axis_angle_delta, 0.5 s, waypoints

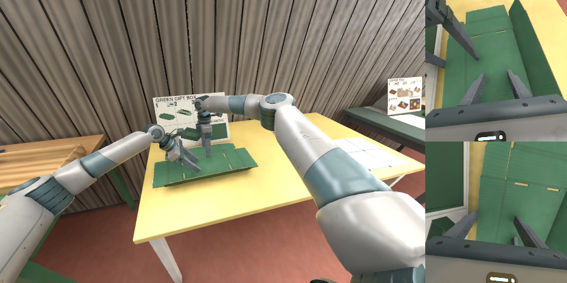R 749 -179 21, -9 0 -100, -99 4 9, 100. L 650 -103 19, -5 -61 -79, -100 8 0, 60. Base. Head -17 35. Camera 138 -26 520, 78 -25 -58, -30 -95 0

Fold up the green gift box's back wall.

right position: -0.3 0.0 1.9; rotation: 0.04 1.00 0.00 10.1; gripper: 9.9
left position: 0.1 0.0 -1.5; rotation: 0.82 -0.08 0.57 1.0; gripper: 6.0
base: 0.0 0.0 0.0
